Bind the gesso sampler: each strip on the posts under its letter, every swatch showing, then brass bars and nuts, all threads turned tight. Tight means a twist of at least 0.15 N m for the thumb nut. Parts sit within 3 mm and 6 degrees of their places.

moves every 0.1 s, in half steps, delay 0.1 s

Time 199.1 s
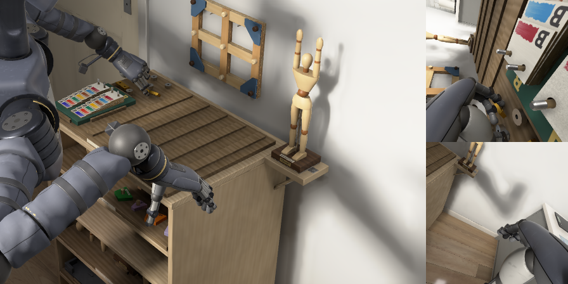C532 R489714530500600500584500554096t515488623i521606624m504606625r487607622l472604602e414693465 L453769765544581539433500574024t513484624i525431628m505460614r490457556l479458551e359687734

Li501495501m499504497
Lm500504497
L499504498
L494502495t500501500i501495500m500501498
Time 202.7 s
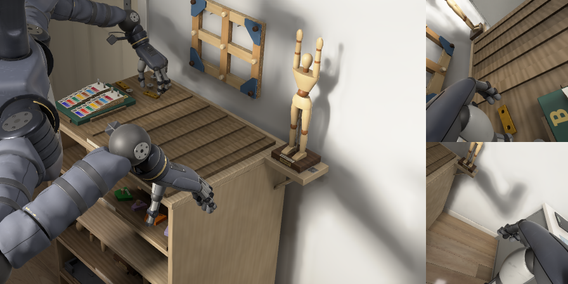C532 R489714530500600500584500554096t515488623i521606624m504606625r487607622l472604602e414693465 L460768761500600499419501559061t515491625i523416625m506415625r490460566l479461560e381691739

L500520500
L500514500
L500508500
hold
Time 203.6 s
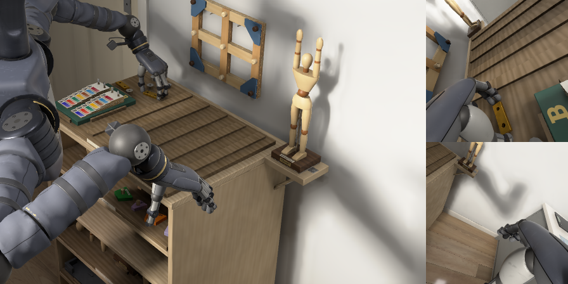C532 R489714530500600500584500554096t515488623i521606624m504606625r487607622l472604602e414693465 L460771761500600500419500559057t515491625i523419626m506418625r490460566l479461560e383692739

Li500501500m500505500
Li500499500m500505500
Lt500501500m500502500
Lt500497500i500503500l500500499
Lt500492499i500505499m500503499r500500497l500500498
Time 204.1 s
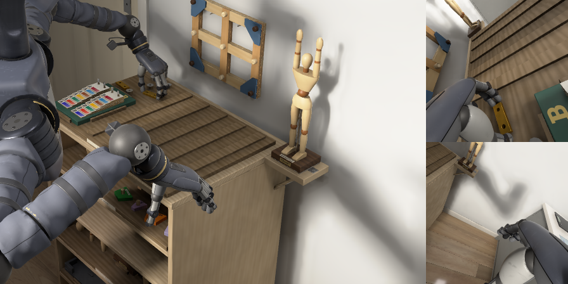C532 R489714529500600500584500554096t515488623i521606624m504606625r487607622l472604602e414693465 L461771761501600500419501559055t515491625i523420626m506421626r490460566l478461560e383692739

Lt500489499i500506499m500504499l501500497
Lt500488499i500505500m500506499r500500497
Li500505500r500500497l501499498
L502502499r500500497l501500498
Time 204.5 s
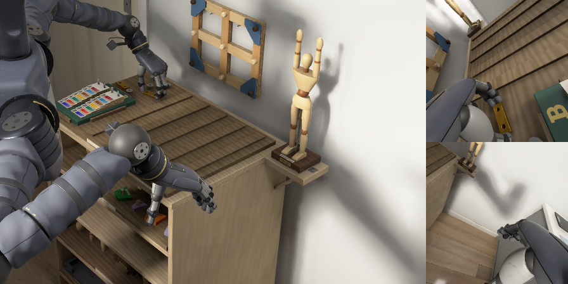C532 R489714530500600500584500554096t515488623i521606624m504606625r487607622l472604602e414693465 L460771761500600500419501559052t515490624i524423625m506422625r490460562l479460556e383692739

Lt501488499r500500497l500500498
Lr500500497l500500498
hold
L500500500i499505499r500499497l500499498
L500498500
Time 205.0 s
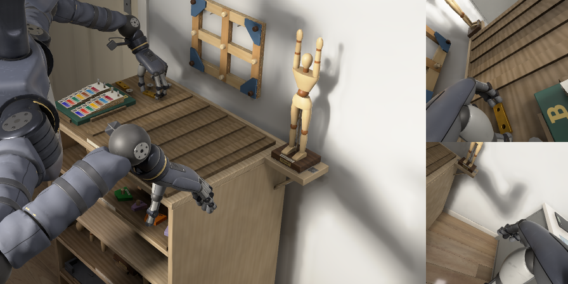C532 R489714530500600500584500554096t515488623i521606624m504606625r487607622l472604602e414693465 L460771761500600500419501559052t515490624i524423625m506423625r490460559l479460554e383692739

L502494499
L502488499r499499499l500499498
L500488500
hold
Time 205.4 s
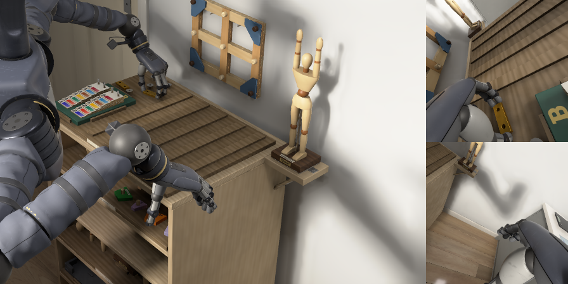C532 R489714530500600500584500554096t515488623i521606624m504606625r487607622l472604602e414693465 L461769761501600499419501559052t515489624i523423625m506422625r490459556l478458551e382691739

L500498500m500506499r500498499
L500498500
hold
L498496501
L500490500
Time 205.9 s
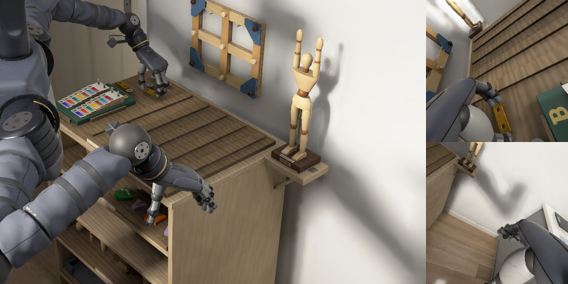C532 R489714530500600500584500554096t515488623i521606624m504606625r487607622l472604602e414693465 L461768761501600499419501559052t515489624i523423625m506423625r490457556l478458551e382691739

L499478498
L499464498
L490446493500504500500
L470430482500508500500
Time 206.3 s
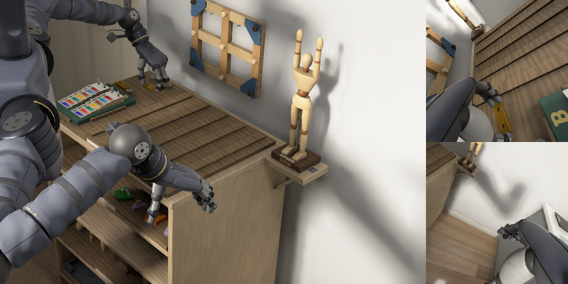C532 R489714530500600500584500554096t515488623i521606624m504606625r487607622l472604602e414693465 L460761760501600499420501560052t515489624i523423625m506423625r490457556l478458550e378690739

L447438468500512500500
L428462454500516500500
L418484449500516500500
L416500448500516500500e423486473
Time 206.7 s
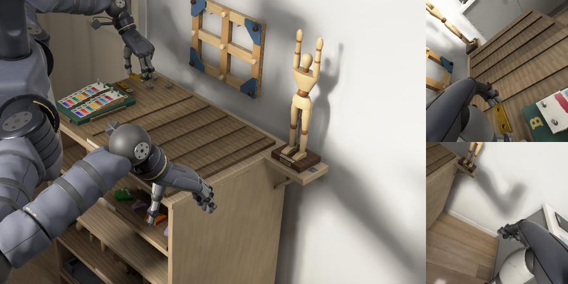C532 R489714530500600500584500554096t515488623i521606624m504606625r487607622l472604602e414693465 L445752752501600500427500568052t515489624i523423625m506423625r490457556l478458550e363685735

L428512454498512501500e438494474
L451520468498508501500
L472520483498506501500
L490510493
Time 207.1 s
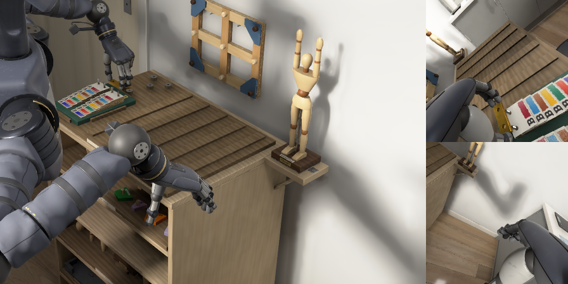C532 R489714530500600500584500554096t515488623i521606624m504606625r487607622l472604602e414693465 L434755744501600500432501573052t515489624i523423625m506423625r490457556l478458550e353684731

hold
hold
hold
L500502500
L500506500
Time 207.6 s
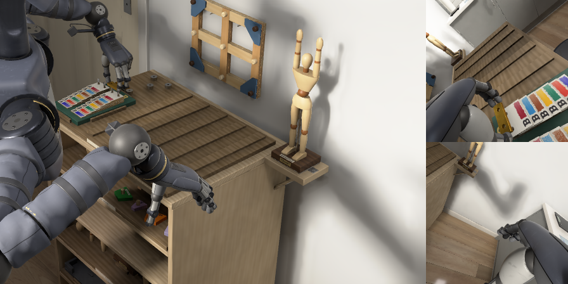C532 R489714530500600500584500554096t515488623i521606624m504606625r487607622l472604602e414693465 L433755744501600499432501573052t515489624i523423625m506423625r490457556l478458550e353684731

L500506500
L500504500
L500504500
hold
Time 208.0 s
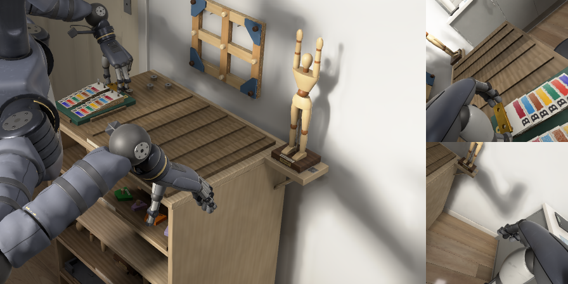C532 R489714530500600500584500554096t515488623i521606624m504606625r487607622l472604602e414693465 L433757744501600499432501573052t515489624i523423625m506423625r490457556l478458550e353684731

L500502500
L500502500
L500502500
hold
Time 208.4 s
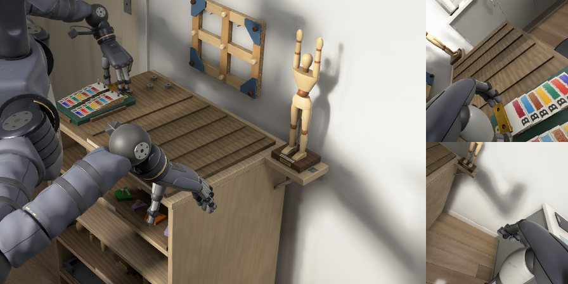C532 R489714530500600500584500554096t515488623i521606624m504606625r487607622l472604602e414693465 L434757744501600499432501573052t515489624i523423625m506423625r490457556l478458550e354684731

hold
L500506500
L499514498
L499518498
L500516500
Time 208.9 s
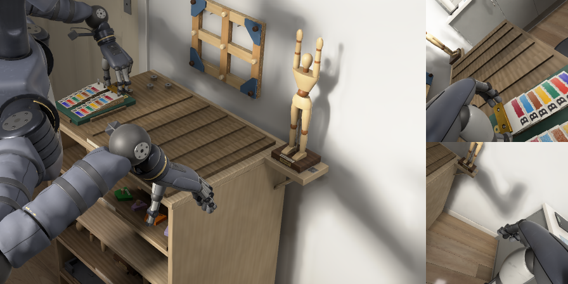C532 R489714530500600500584500554096t515488623i521606624m504606625r487607622l472604602e414693465 L433759744501600499432501573052t515489624i523423625m506423625r490457556l478458550e354684732

hold
L500502500
hold
hold
L498498501t501494500i500503500m500503499
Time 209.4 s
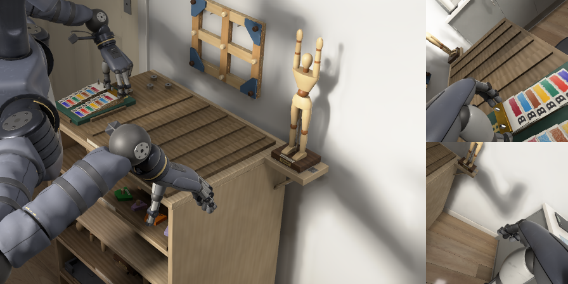C532 R489714530500600500584500554096t515488623i521606624m504606625r487607622l472604602e414693465 L433761744501600499432501573052t515489624i523423625m506423625r490457556l478458550e355684732

L499498502t499500500i500501500m500501500
L499498502t500501500i500498500m500498500
Lt500503500i500497500m500497500
Lt500503500i500497500m500497500
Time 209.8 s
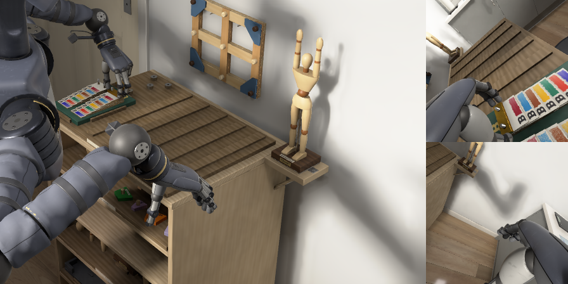C532 R489714530500600500584500554096t515488623i521606624m504606625r487607622l472604602e414693465 L433761744501600499432501573057t515492624i524420625m507420626r490457556l478458550e355684732

Lt500502500i500496500m500495500r500501502l500501501
L500496500t500499500m500497500r500502504l500501503
L501480502t500498500r500503505l501502506
L501464510500502500500t500498500r500501506l500501504
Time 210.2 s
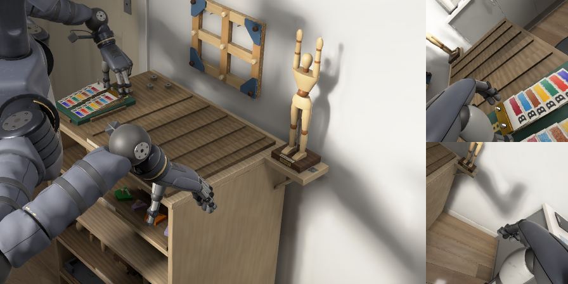C532 R489714530500600500584500554096t515488623i521606624m504606625r487607622l472604602e414693465 L433759745501600499432501573060t515492624i524417625m507417626r490459559l478460554e354684731

L502466541500504500500
L503476574500504500500t500499500r500500504l500500502
L508494591500506500500r500500502
L508512598500508500500r500500502
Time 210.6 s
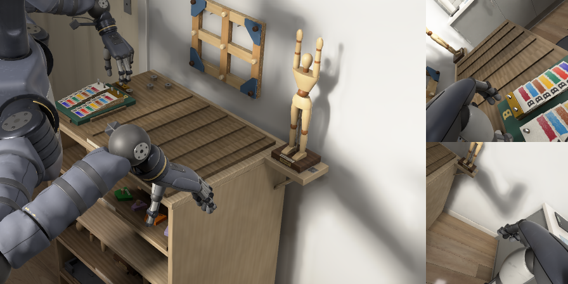C532 R489714530500600500584500554096t515488623i521606624m504606625r487607622l472604602e414693465 L434754761501600499435501576059t515491624i524417625m507417626r490460565l478460557e361685734

L506530592500508500500l501500502
L504542578501506502500
L503546551502504501500
L501544525502504501500
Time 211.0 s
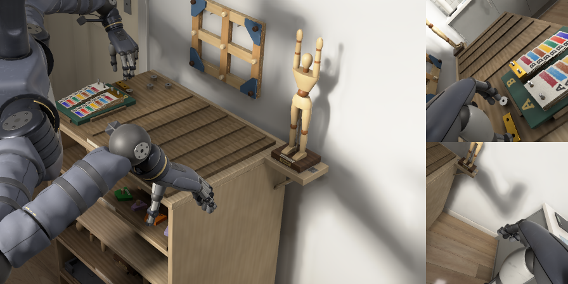C532 R489714530500600500584500554096t515488623i521606624m504606625r487607622l472604602e414693465 L435762775501600499438501579059t515491624i524417625m507417626r490459566l479460559e378689739

L500526508l500501501
hold
L498500501
hold
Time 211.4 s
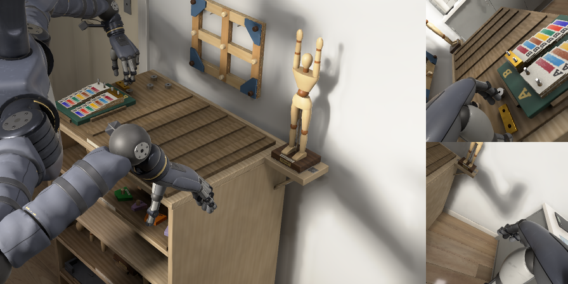C532 R489714530500600500584500554096t515488623i521606624m504606625r487607622l472604602e414693465 L435765776500600499439501580059t515491624i524417625m507417626r490459566l479461560e381691739

L500502500t500501500i500498500m500499500
L500510500
L499520498i500499500
L500524500
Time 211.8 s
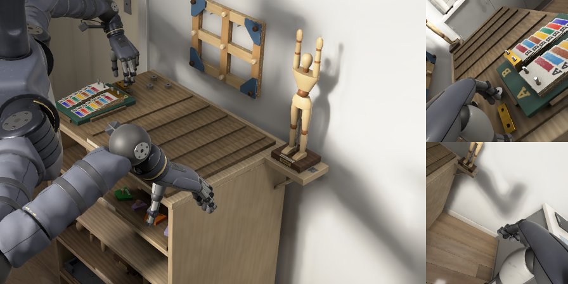C532 R489714530500600500584500554096t515488623i521606624m504606625r487607622l472604602e414693465 L435767776500600500439500579061t515491624i524415625m507416626r490459566l479461560e381691739

L500520500
L500514500
L500508500
L500504500
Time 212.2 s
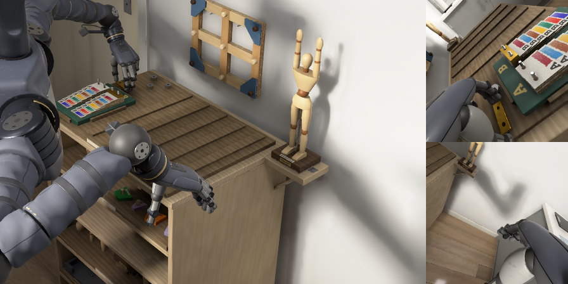C532 R489714530500600500584500554096t515488623i521606624m504606625r487607622l472604602e414693465 L435771776500600500439501579061t515491624i524415625m507416625r490459566l479461560e383692739

hold
hold
L500502500500500500500t500495500i500505500m500505500
hold
Lt500495500i500505500m500505500
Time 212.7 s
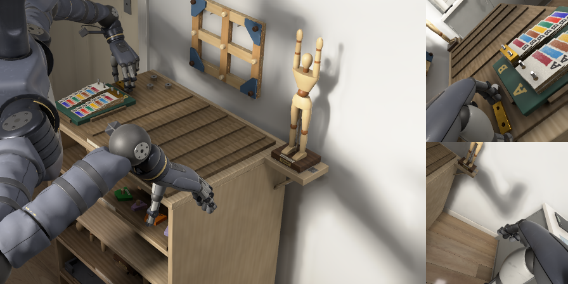C532 R489714530500600500584500554096t515488623i521606624m504606625r487607622l472604602e414693465 L435771776501600499439501579056t515490624i524419625m507418625r490459566l479461560e383692739

Lt500495500i500499500m500505500
Li500499500m500505500
Lt500499500i500501500m500501500
Lt500495500i500504500m500503499r500500499l500499499
Lt500491499i500506500m499505499r500500497l501500497
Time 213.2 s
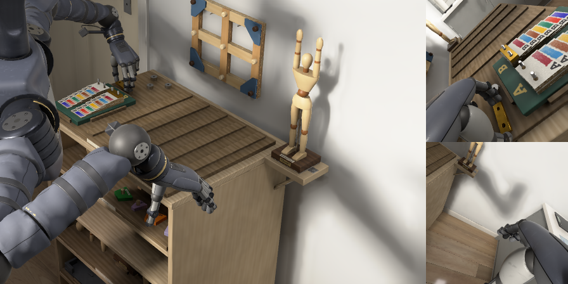C532 R489714529500600500584500554096t515488623i521606624m504606625r487607622l472604602e414693465 L435771776501600500439501579054t515489625i524420625m507420625r490459566l478461560e383692739

Lt500489499l501500497
Lt501489499i499505499m500506499r500500497l501499497
Lt501488499r500500497l501500497
Lt501489499r500500497l500500498
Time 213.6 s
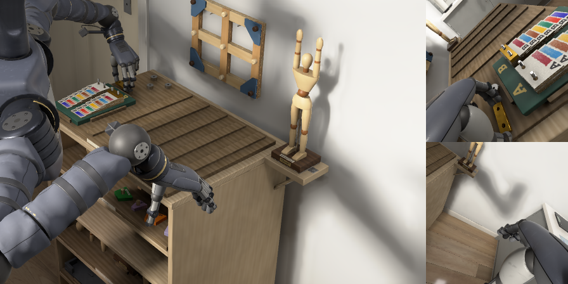C532 R489714530500600500584500554096t515488623i521606624m504606625r487607622l472604602e414693465 L435771776500600500439500579052t515488624i523421625m506421625r490460562l479460556e383692739

Li500505500r500500497l500500498
L500498500
L500492500r500499497l500499498
L500480500
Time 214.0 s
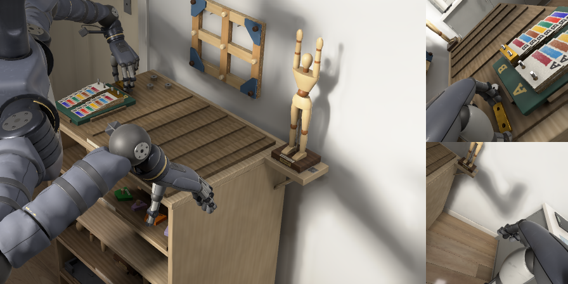C532 R489714530500600500584500554096t515488623i521606624m504606625r487607622l472604602e414693465 L435770776500600500439500579052t515488624i524421625m507421625r490459559l479460553e382692739

L499468498
L496450495500498500500t500489499r499499499l500499499
L493432490499496498500
L480430475500494500500
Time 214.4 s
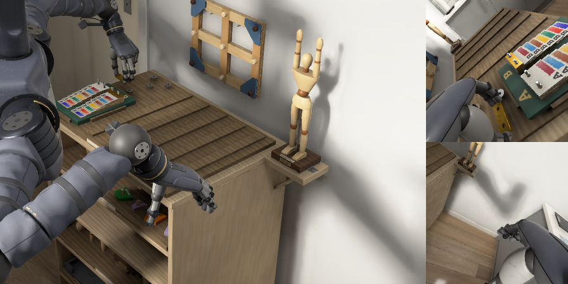C532 R489714530500600500584500554096t515488623i521606624m504606625r487607622l472604602e414693465 L435760775501600500438501579052t515488624i524421625m507421625r490458557l478459552e376689739

L464444454500492500500r500499499l500499499
L453466441500492500500e404484472
L448490436500492500500e411490466
L457510446
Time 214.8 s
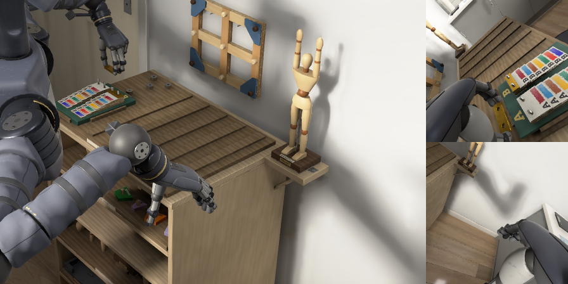C532 R489714530500600500584500554096t515488623i521606624m504606625r487607622l472604602e414693465 L425752763501600501434500575052t515488624i524421625m507421625r490457556l478458551e356685733

L470520463498496501500
L486518479
hold
hold
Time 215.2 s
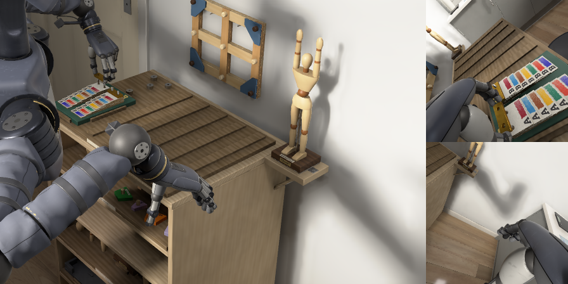C532 R489714530500600500584500554096t515488623i521606624m504606625r487607622l472604602e414693465 L421755758500600500432500574052t515488624i524421625m507421625r490457556l478458551e351684730

L500500500
hold
L500502500
L500504500
L500506500
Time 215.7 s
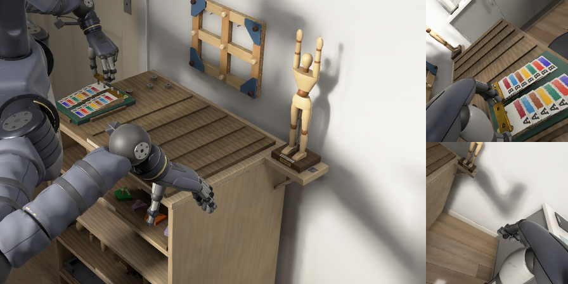C532 R489714530500600500584500554096t515488623i521606624m504606625r487607622l472604602e414693465 L421756758500600500432500574052t515488624i524421625m507421625r490457556l478458551e351684730

L500504500
L500504500
L500504500
hold
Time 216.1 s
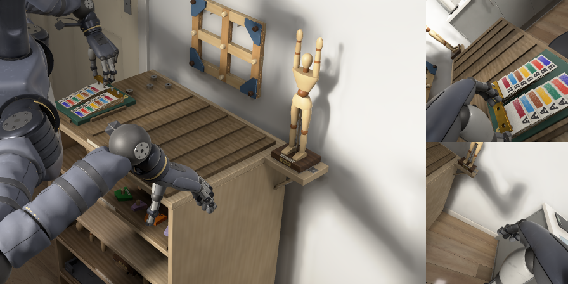C532 R489714530500600500584500554096t515488623i521606624m504606625r487607622l472604602e414693465 L421757758500600500432500574052t515488624i524421625m507421625r490457556l478458551e351684730

L500502500
L500502500
hold
hold
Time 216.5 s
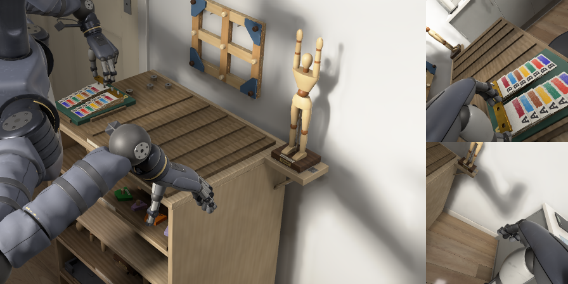C532 R489714530500600500584500554096t515488623i521606624m504606625r487607622l472604602e414693465 L421757758500600500432500574052t515488624i524421625m507421625r490457556l478458551e352684730

L500506500
L500514500
L500518500
L500516500
L499510498
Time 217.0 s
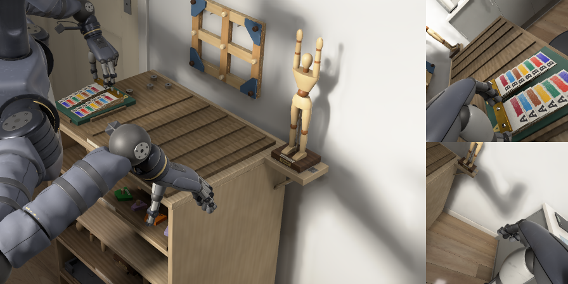C532 R489714530500600500584500554096t515488623i521606624m504606625r487607622l472604602e414693465 L421761758500600500432500574052t515488624i524421625m507421625r490457556l478458551e353685731

hold
hold
hold
L501498502t501494500i500503500m500503500
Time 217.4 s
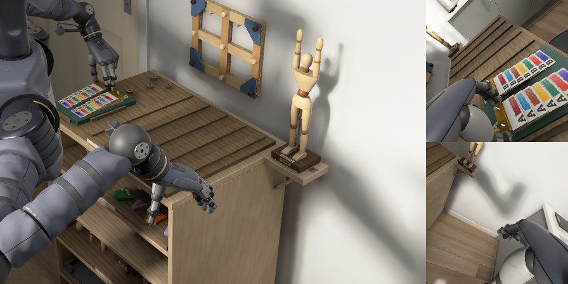C532 R489714530500600500584500554096t515488623i521606624m504606625r487607622l472604602e414693465 L421761758500600500432500574052t515488624i524421626m507421625r490457556l478458551e353685731

L499496502t499500500i500501500m500501500
Lt500502500i500499500m500499500
Lt500502500i500497500m500497500
Lt500502500i500497500m500497500
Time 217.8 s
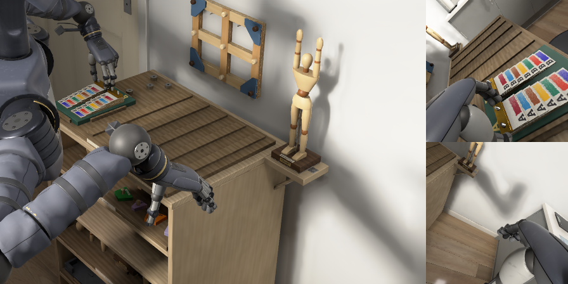C532 R489714530500600500584500554096t515488623i521606624m504606625r487607622l472604602e414693465 L421761758500600500432500574056t515490624i524419626m507419626r490457556l478458551e353685731

Li500497500m500497500r500500501l500500501
L500498500t501500500i500498500r500500503l501502503
L502482499t500499500r500501503l501503504
L506466500r500502506l500501504
L531458506l500500502
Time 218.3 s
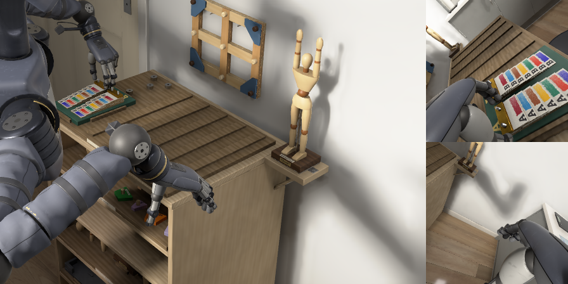C532 R489714530500600500584500554096t515488623i521606624m504606625r487607622l472604602e414693465 L421757758500600500432500574059t515490624i524417626m507417626r490459560l478460555e352684730

L557458510500502500500r500500504l500500502
L575470515r500500502
L580486518r500500502l500500502
L567496516r500500502
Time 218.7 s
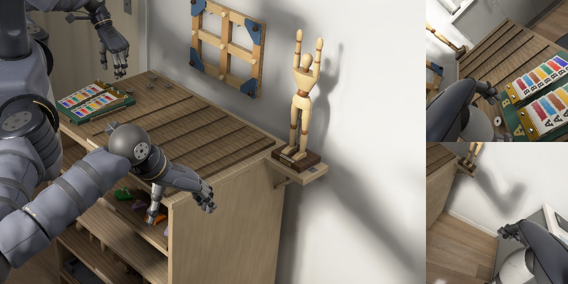C532 R489714530500600500584500554096t515488623i521606624m504606625r487607622l472604602e414693465 L434751761500600500433501574059t515490624i524417626m507417625r490459564l478460557e363686735

L545498510r500500502l501500502
L522498504
hold
Ll500501501
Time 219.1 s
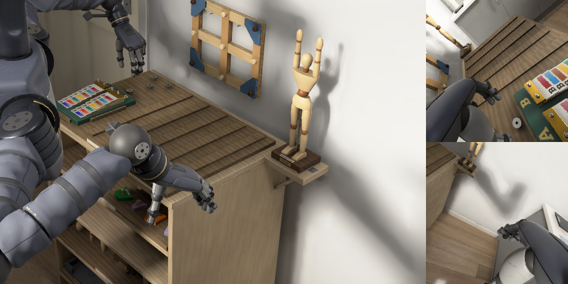C532 R489714530500600500584500554096t515488623i521606624m504606625r487607622l472604602e414693465 L442750763500600500433500574059t515490624i524417626m507417626r490459566l479460559e368687737

hold
hold
Lt500503500i499496500m499505498
Lt500509501i496489501m498519489
Lt500516500i494484500m499536469
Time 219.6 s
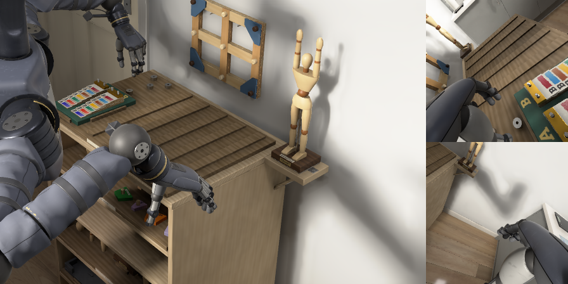C532 R489714530500600500584500554096t515488623i521606624m504606625r487607622l472604602e414693465 L442750763500600500433500574061t515494625i522411626m506425622r490460566l478461560e368687737

Lt501518498i494484498m500532461
Lt500513498i495490497m502517464
hold
hold
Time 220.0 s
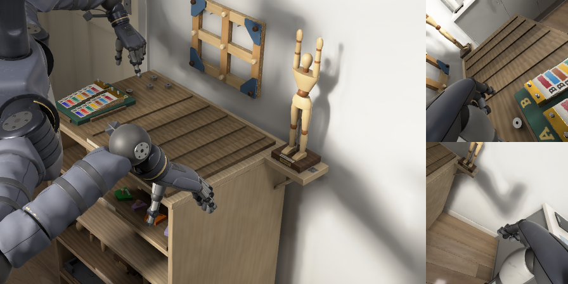C532 R489714530500600500584500554096t515488623i521606624m504606625r487607622l472604602e414693465 L442750763500600500433500574070t515512623i516398625m506456577r490460566l478461560e368687737

Lm500500497
Lt500492501i499503500
L500504500t501483501i500511500
L500506500t500485501
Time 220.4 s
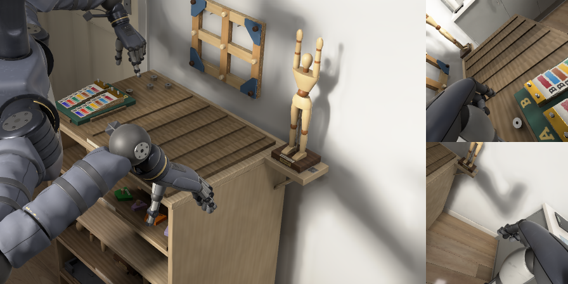C532 R489714530500600500584500554096t515488623i521606624m504606625r487607622l472604602e414693465 L442751763500600500433500574058t515504624i515404627m506456574r490460566l478461560e368687737

L500510500t500487500i500507499
L500512500t500486500i500509499
L500514500t500486500i500512500
L502516499t500488500i500512500
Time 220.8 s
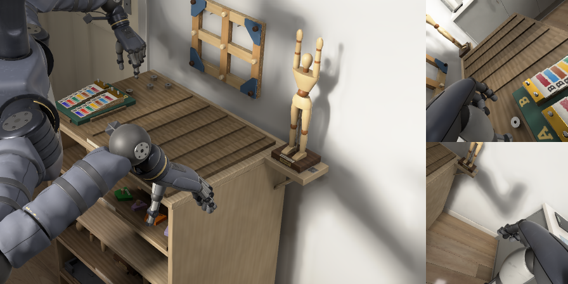C532 R489714530500600500584500554096t515488623i521606624m504606625r487607622l472604602e414693465 L442754763500600500433500574031t515484624i515420625m506456574r490460566l478461560e369687737

L500520500t499500500i500505500
L500524500t501493499i501509499m500500499r500500499l501500499
L500526500t500501500i500503500m499500500l501500500
L500524500t500497500i500504500m500500501
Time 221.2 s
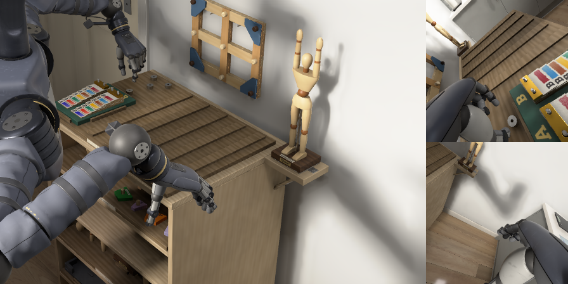C532 R489714530500600500584500554096t515488623i521606624m504606625r487607622l472604602e414693465 L442758763500600500433500574022t515479624i516428625m506456574r490460566l479461559e370687737

L500520500t500493499i500507499m501500500l500499500
L500518500t502477494i503523494m500500497r500500498l500500498
L500516500t500497500i500503500m499500500r500500501l500499500
L500514500t500507502i499492502m500500501r500500501l500500501
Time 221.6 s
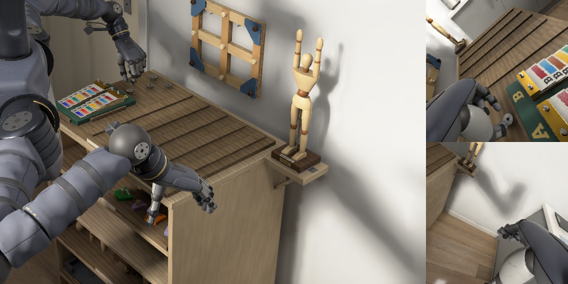C532 R489714530500600500584500554096t515488623i521606624m504606625r487607622l472604602e414693465 L442763763500600500433501574006t516469622i517438624m506457573r490460566l479461559e371688738

L500512500t499512503i498487503m500500502
L500508500
L500504500
hold
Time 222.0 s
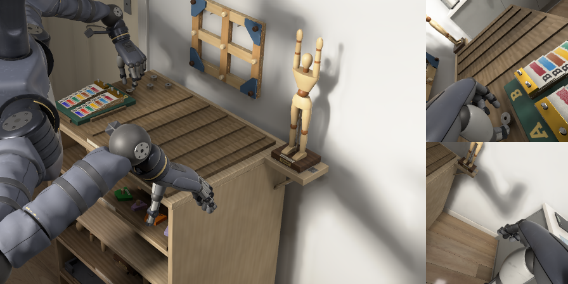C532 R489714530500600500584500554096t515488623i521606624m504606625r487607622l472604602e414693465 L442764763500600500433500574020t515477624i515429625m506457574r490460566l479461560e372688738

hold
hold
L500510500
L502520499
L502524499
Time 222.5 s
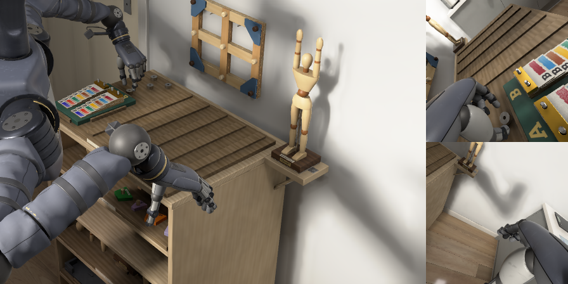C532 R489714530500600500584500554096t515488623i521606624m504606625r487607622l472604602e414693465 L442767763500600500433501574020t515478624i515429625m506457574r490460566l479461560e373688738

L502522501
L500514500
L500508500
hold
